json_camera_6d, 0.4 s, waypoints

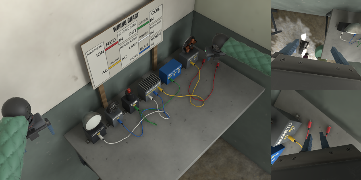R 455 -190 1649, 3 31 95, 100 -7 -1, 26. L -376 195 1063, 6 61 79, 80 -50 33, 110. Base. Camera 1288, -6 -61 -79
{"right": {"position": [0.455, -0.190, 1.649], "rotation": [-0.069, -0.948, 0.310, 0.997, -0.075, -0.006], "gripper": 0.026}, "left": {"position": [-0.376, 0.195, 1.063], "rotation": [-0.601, -0.608, 0.519, 0.797, -0.504, 0.333], "gripper": 0.110}, "base": [0.000, 0.000, 0.000]}

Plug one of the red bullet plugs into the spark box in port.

{"right": {"position": [0.509, -0.184, 1.669], "rotation": [0.373, -0.897, 0.238, 0.908, 0.299, -0.295], "gripper": 0.026}, "left": {"position": [-0.376, 0.195, 1.062], "rotation": [-0.601, -0.608, 0.518, 0.797, -0.504, 0.333], "gripper": 0.110}, "base": [0.000, 0.000, 0.000]}
